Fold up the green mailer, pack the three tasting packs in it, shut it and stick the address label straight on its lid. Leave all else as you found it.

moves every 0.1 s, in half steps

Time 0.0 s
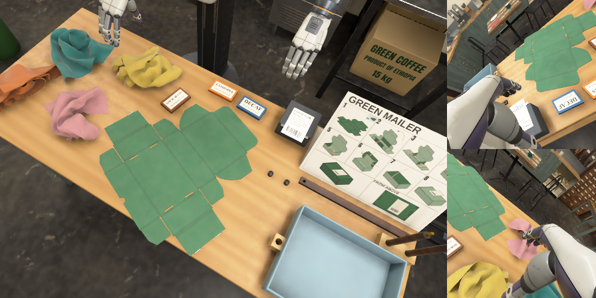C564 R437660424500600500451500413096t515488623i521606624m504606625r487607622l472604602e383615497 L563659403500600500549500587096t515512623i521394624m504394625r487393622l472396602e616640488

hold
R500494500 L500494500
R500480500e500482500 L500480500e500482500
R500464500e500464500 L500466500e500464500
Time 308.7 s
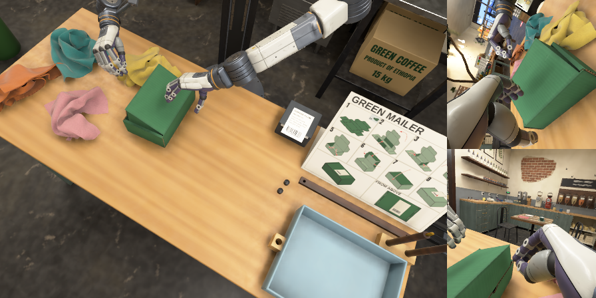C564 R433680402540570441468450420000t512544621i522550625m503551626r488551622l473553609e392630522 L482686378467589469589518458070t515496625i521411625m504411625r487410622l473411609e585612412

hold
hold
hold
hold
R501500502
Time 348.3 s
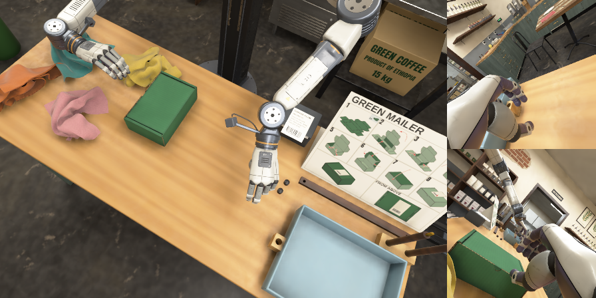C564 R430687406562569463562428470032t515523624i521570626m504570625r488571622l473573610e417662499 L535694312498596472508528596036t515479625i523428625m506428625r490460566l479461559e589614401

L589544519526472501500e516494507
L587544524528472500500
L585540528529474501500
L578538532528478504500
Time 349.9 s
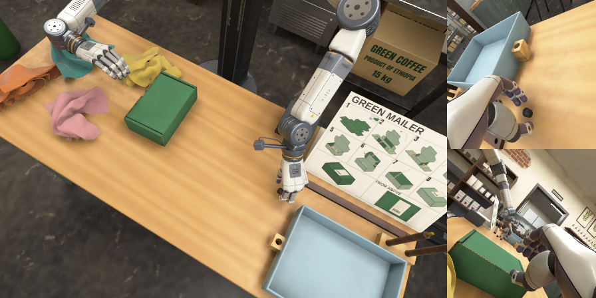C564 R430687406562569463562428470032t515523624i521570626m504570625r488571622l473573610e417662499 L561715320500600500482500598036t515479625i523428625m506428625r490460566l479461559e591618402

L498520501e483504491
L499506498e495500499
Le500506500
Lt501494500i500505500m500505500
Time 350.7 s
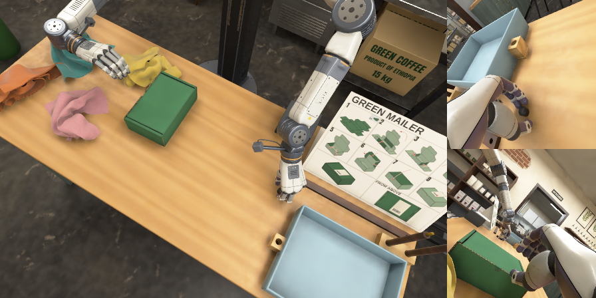C564 R430687406562569463562428470032t515523624i521570626m504570625r488571622l473573610e417661499 L560718320500600500482500598027t515475625i523434626m506433625r490460566l479461559e589619401

Lt500493500i500506500m500505500
Lt500492499i500506500m500505500
Lt500492499i500506500m500505500
Lt500492499i500506500m500505500
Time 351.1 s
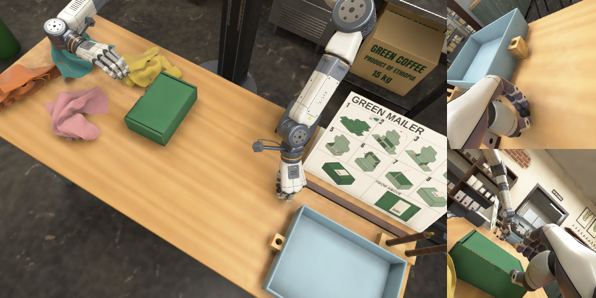C564 R430687406562569463562428470032t515523624i521570626m504570625r488571622l473573610e417661499 L560718320500600500482500598014t515469625i524442626m506440626r490460566l479461559e589619401

Lt500498500i500506500m500501500
Lt501496499i500502499m500502499
Lt501491497i499503498m500504498r500500498
Lt501486496i499504498m500506498r500500497l500500497
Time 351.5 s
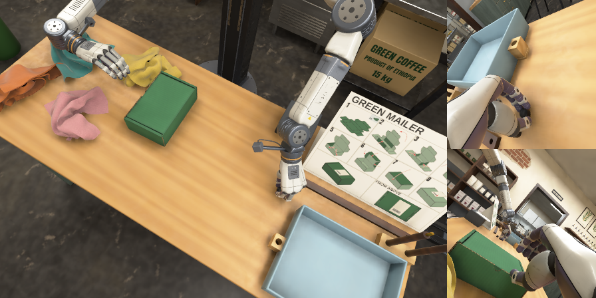C564 R430687406562569463562428470032t515523624i521570626m504570625r488571622l473573610e417661499 L560718320500600500482500598011t515469625i524444626m506441626r490460566l479461559e589619401

Lt502485495i499505498m500506497l501500497
Lt501486496r500500497
Li499506498r500500497l501499498
Lm499507497r500500497l500500498
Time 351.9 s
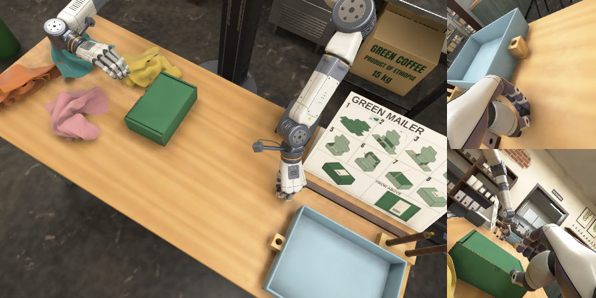C564 R430687406562569463562428470032t515523624i521570626m504570625r488571622l473573610e417661499 L560718320500600500482500598010t515467624i524444625m507441625r490460563l479461556e589619401

hold
Li498505498r500500497l500500498
hold
hold
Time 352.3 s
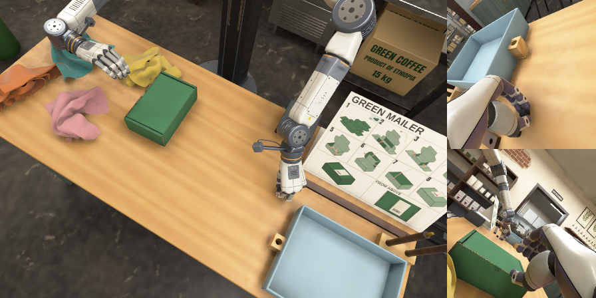C564 R430687406562569463562428470032t515523624i521570626m504570625r488571622l473573610e417661499 L560718320500600500482500598009t515467624i524444625m506441625r491460559l479460553e589619401

Lr500499498l500499498
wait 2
L500502500r499499499l500499499
L500494500
L500484500
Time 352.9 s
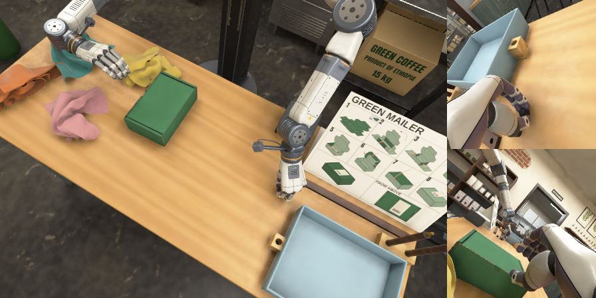C564 R430687406562569463562428470032t515523624i521570626m504570625r488571622l473573610e417661499 L560717320500600500482500598009t515467624i524444625m506441625r490459557l478459551e589619401

L500476500r500498499
L500476500
L501484502
L500494500
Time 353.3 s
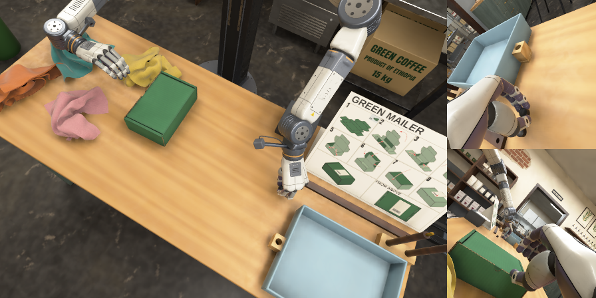C564 R430687406562569463562428470032t515523624i521570626m504570625r488571622l473573610e417661499 L560713320500600500482500598009t515467624i524444625m506441625r490457556l478459551e592617402

hold
hold
L491500517
L483500534
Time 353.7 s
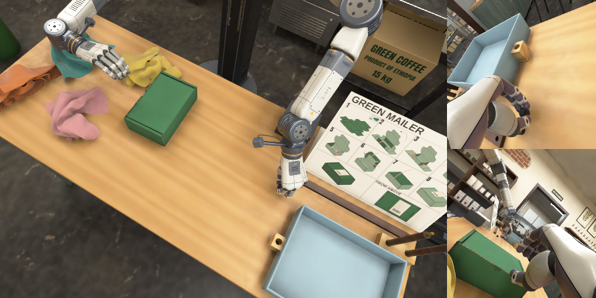C564 R430687406562569463562428469032t515523624i521570626m504570625r488571622l473573610e417661499 L559713322500600500482500598009t515467624i524444625m506441625r490457556l478459551e592617403

L479500543
L479502543
L479504543
L482506539e510494505
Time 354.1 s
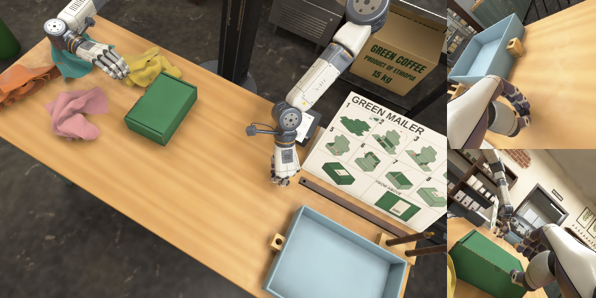C564 R430687406562569463562428470032t515523624i521570626m504570625r488571622l473573610e417661499 L555713331500600500482500598009t515467624i524444625m506441625r490457556l478459551e596616405

L485520530e496500498
L491532517t500490497i499504498m500505498
L497526507t500497499i500501499m500502499
Lt500501500i500499500m500499500
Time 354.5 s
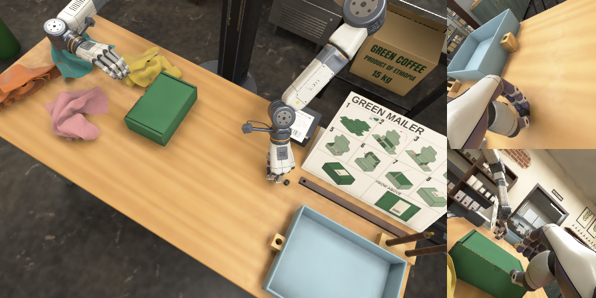C564 R430687406562569463562428470032t515523624i521570626m504570625r488571622l473573610e417661499 L553718335500600500482500598011t514468624i524444625m506441626r490457556l478459551e595617404

Lt501503500i500497500m500497500
Lt501505500i500495500m500495500
Lt501508500i500490500m500492500r500502504l500500503
Lt500508500i500491500m500493500r500501504l500501503
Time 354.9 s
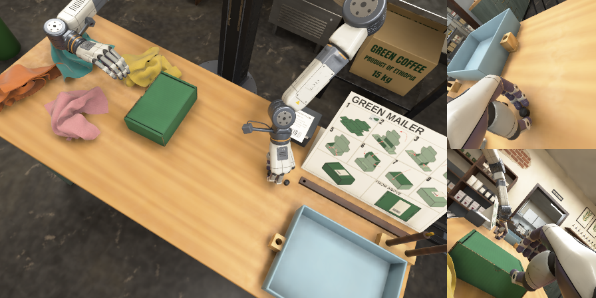C564 R430687406562569463562428470032t515523624i521570626m504570625r488571622l473573610e417661499 L553718335500600500482500598022t515472624i524436625m506435625r490458558l478459552e595617404

Lt500507500i500495500m500494500r500502507l501502506
L500502500t500505500l500501504
Lt500502500i500499500r500501506l501501505
Lt500494500i500501500m500502500r500500503
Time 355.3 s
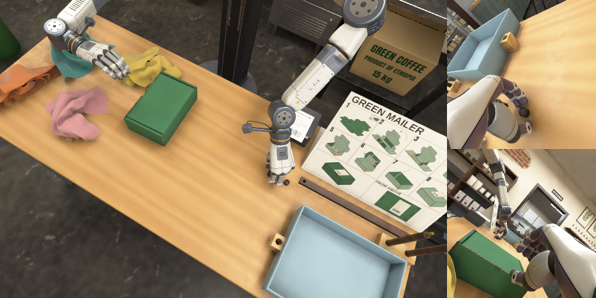C564 R430687406562569463562428470032t515523624i521570626m504570625r488571622l473573610e417661499 L553718335500600500482500598030t515477624i524433625m506431625r490460565l479461558e595617404

Lt501489499i499503500m500505499r500500499l501500500
Lt501486497i499505499m500506498r500500497l500500497
Lm500505499l501500497
Lt499506501i501498500m500498501r500500502l500500502
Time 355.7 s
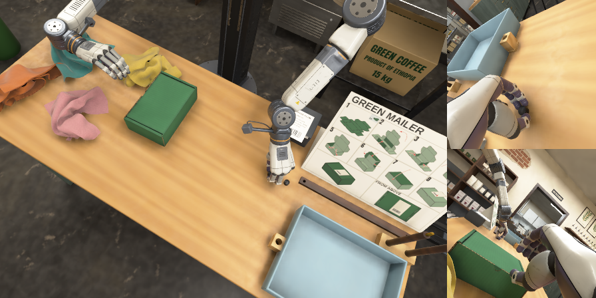C564 R430687406562569463562428470032t515523624i521570626m504570625r488571622l473573610e417661499 L553718335500600500482500598013t516465622i523437624m506436624r490460563l479461556e595617404

Lt499510503i501496501m500497502r500500502l500500502
Lt499510503i501495502r500500502
L500496500t500505501m500498501r500500501l500500501
L500476500i500499500
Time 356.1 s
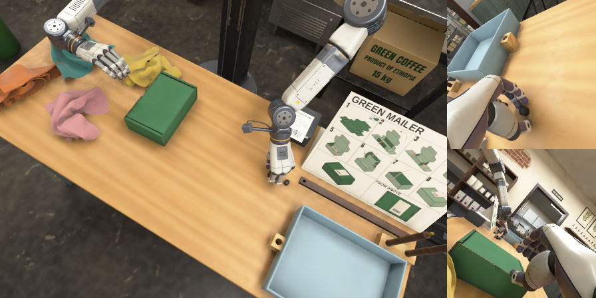C564 R430687406562569463562428470032t515523624i521570626m504570625r488571622l473573610e417661499 L553717335500600500482500598027t515475625i524432626m506433626r490460565l479461559e595617404

L502452499502502499500i500501500
L506452506512508497500t500499500
L510470513523514495500i500501500
L512482516528518497500
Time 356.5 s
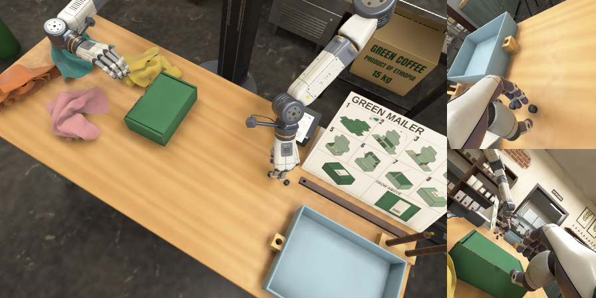C564 R430687406562569463562428470032t515523624i521570626m504570625r488571622l473573610e417661499 L555709337503599511489490599026t515474624i524433626m506433626r490460566l479461559e599613406

L512486516530520496500t500499500
L513486513530520496500
L511484514530520496500
L512484516530520496500
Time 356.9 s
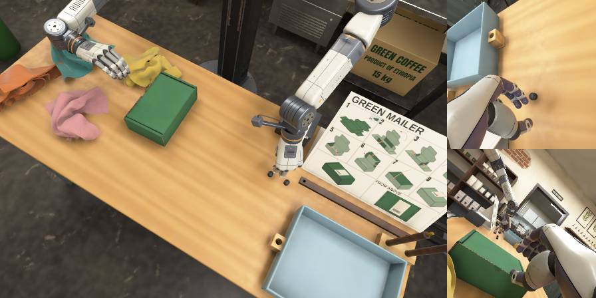C564 R430687406562569463562428470032t515523624i521570626m504570625r488571622l473573610e417661499 L558706341509595531502469595025t515473624i524433626m506433626r490460566l479461559e599611406

L510486517529520494500
L512486516529520494500
L512486516530520496500e477492486
L510488517530520496500e475496485
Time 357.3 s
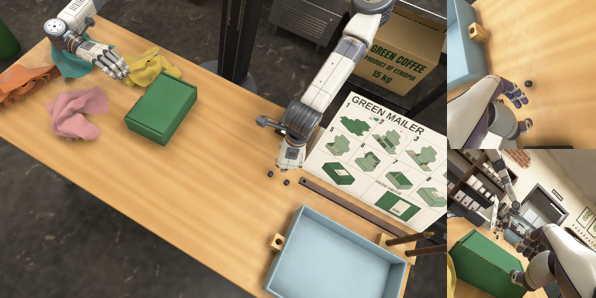C564 R430687406562569463562428469032t515523624i521570626m504570625r488571622l473573610e417661499 L561702345518586549513449585025t515473624i524433626m506433626r490460566l479461559e596610404

L509488515530520496500
L510488517530520496500
L512486516529520494500
L510488517527520495500
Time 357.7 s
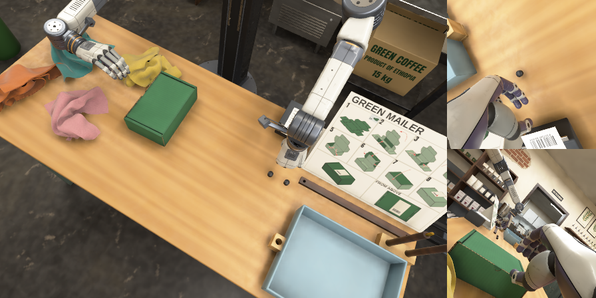C564 R430687406562569463562428470032t515523624i521570626m504570625r488571622l473573610e417661499 L563700349527575561521434572025t515473624i524433626m506433626r490460566l479461559e591611401

L511488519530520496500
L511488519530520496500
L509490515527518495500
L506494510517512497500
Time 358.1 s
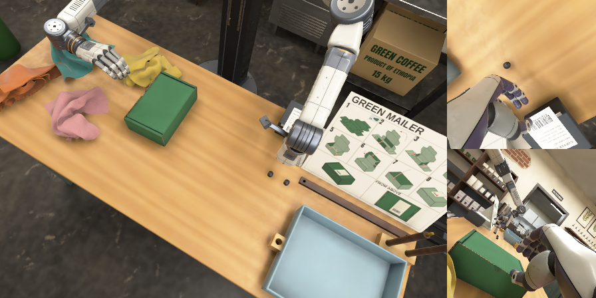C564 R430687406562569463562428469032t515523624i521570626m504570625r488571622l473573610e417661499 L566696353540558571528419551025t515473624i524433626m506433626r490460566l479461559e584614399

hold
hold
hold
L504512511
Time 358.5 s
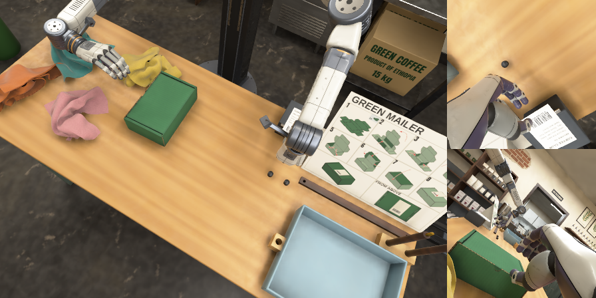C564 R430687406562569463562428470032t515523624i521570626m504570625r488571622l473573610e417661499 L566696353540558571529418550025t515473624i524433626m506433626r490460566l479461559e583614398

L508522525500498500500
L514526531
L516522530
L516514535
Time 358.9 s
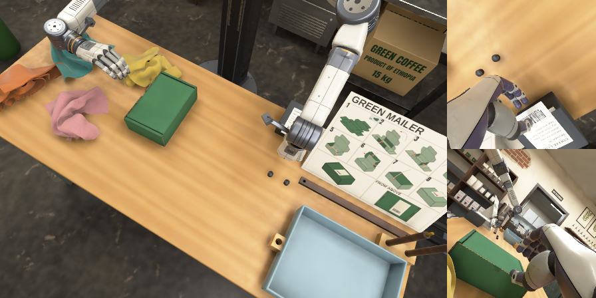C564 R430687406562569463562428470032t515523624i521570626m504570625r488571622l473573610e417661499 L569701359540558571528418550025t515473624i524433626m506433626r490460566l479461559e588614400

L515506533e532486514
L511500522
hold
hold
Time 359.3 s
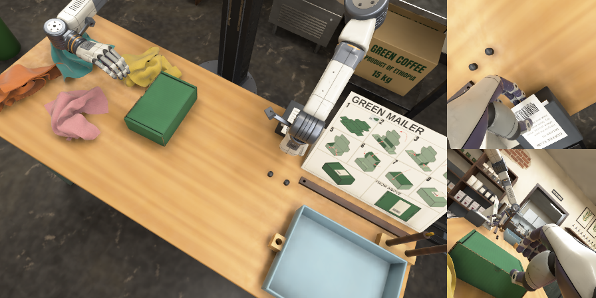C564 R430687406562569463562428470032t515523624i521570626m504570625r488571622l473573610e417661499 L571701364540558571528418550025t515473624i524433626m506433626r490460566l479461559e593612403

Lt500495500i500506500m500506500
hold
Lt500495500i500506500m500506500
Lt500495500i500507500m500506500
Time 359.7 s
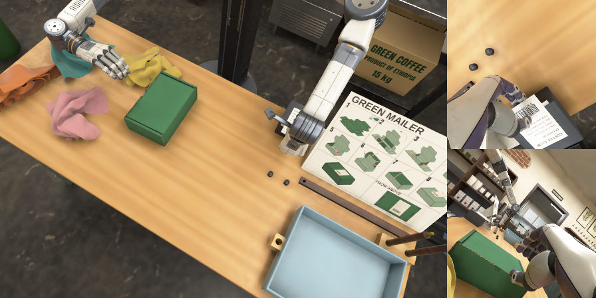C564 R430687406562569463562428470032t515523624i521570626m504570625r488571622l473573610e417661499 L571701364540558571528418550014t515468625i524440626m506439626r490460566l479461559e593612403

Lt500495500i500506500m500506500
Lt500495500i500507500m500506500
Lt500495500i500506500m500506500
Lt500495500i500505499m500506499
